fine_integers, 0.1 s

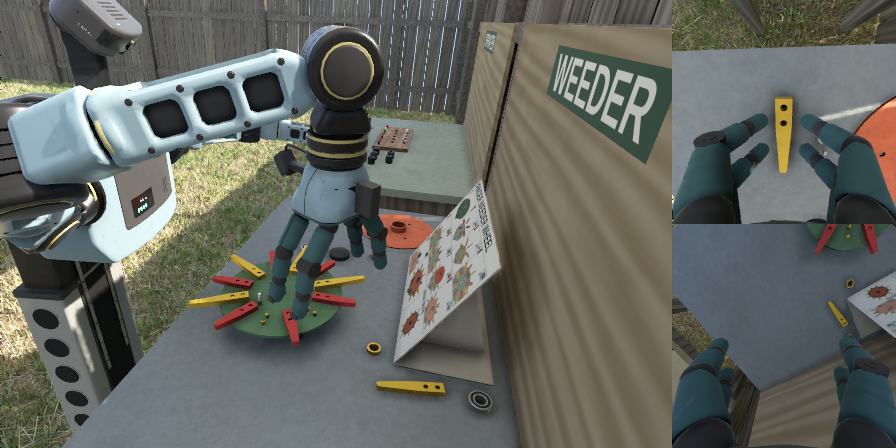R 524 -357 359, 0 0 -100, 64 77 0, 112, tips 19 -66 131, 19 66 131, -19 66 131, -19 -66 131. L 488 538 48, 0 0 -100, 98 -21 0, 33, tips 19 25 131, 19 -24 131, -19 -25 131, -19 25 131. Base. Camera 547 -733 619, -5 89 -46, 100 7 3
52425,-35654,35942,-10720,-29502,54,11170,1857,-6587,13115,1857,6571,13121,-1857,6571,13121,-1857,-6572,13120,48804,53755,4841,-24384,-19797,65,3289,1861,2468,13075,1857,-2442,13077,-1857,-2483,13076,-1857,2526,13084,0,0,0

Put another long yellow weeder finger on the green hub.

52450,-35629,35933,-10716,-29493,35,11170,1857,-6583,13117,1857,6567,13123,-1857,6567,13123,-1857,-6567,13123,48831,53744,4440,-24377,-19784,35,3309,1861,2474,13072,1857,-2477,13085,-1857,-2499,13073,-1857,2537,13079,1,-8,0
